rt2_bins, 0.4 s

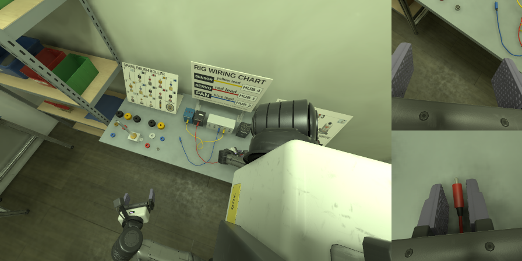R -41 -377 23, -65 -46 -60, -58 82 0, 24. L 398 23 314, 35 -71 -62, -89 -45 1, 94. Base. Camera 177 -57 963, 12 -39 -91, -96 -29 0

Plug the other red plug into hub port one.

0 128 128 128 128 128 128 254 128 128 128 128 128 128 0 128 128 128
